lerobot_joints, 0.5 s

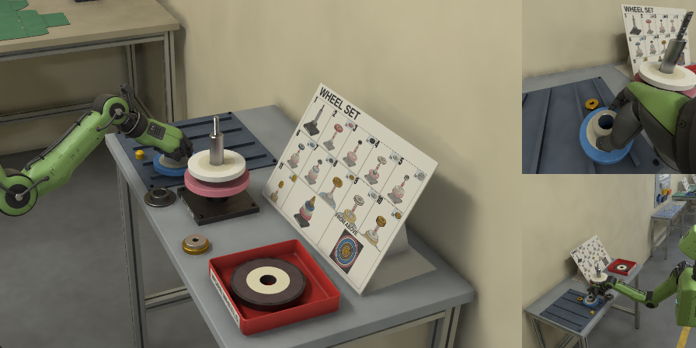R joints 27 17 93 -75 68, 659 -303 50, 46 29 -84, 52 -85 0, 37, tips 15 11 124, 15 83 126, 6 43 74, -10 40 66. Torso joints 628. Base. Camera -304 -1609 930, 60 62 -50, 73 -69 2
{"j1.pos": 27.0, "j2.pos": 17.4, "j3.pos": 92.9, "j4.pos": -75.2, "j5.pos": 68.4, "grip.pos": 39, "thumb_x.pos": 15.4, "thumb_y.pos": 11.2, "thumb_z.pos": 124.2, "index_x.pos": 15.2, "index_y.pos": 83.2, "index_z.pos": 125.6, "middle_x.pos": 6.2, "middle_y.pos": 43.4, "middle_z.pos": 74.4, "ring_x.pos": -10.1, "ring_y.pos": 40.4, "ring_z.pos": 66.3, "t1.pos": 628.1, "forward.pos": 0.0, "left.pos": 0.0, "turn_left.pos": 0.0}

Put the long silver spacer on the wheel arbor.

{"j1.pos": 27.0, "j2.pos": 17.4, "j3.pos": 92.9, "j4.pos": -75.2, "j5.pos": 68.4, "grip.pos": 19, "thumb_x.pos": 16.4, "thumb_y.pos": 33.9, "thumb_z.pos": 121.4, "index_x.pos": 16.9, "index_y.pos": 61.7, "index_z.pos": 122.9, "middle_x.pos": 6.2, "middle_y.pos": 43.4, "middle_z.pos": 71.4, "ring_x.pos": -10.1, "ring_y.pos": 40.4, "ring_z.pos": 63.3, "t1.pos": 628.1, "forward.pos": 0.0, "left.pos": 0.0, "turn_left.pos": 0.0}
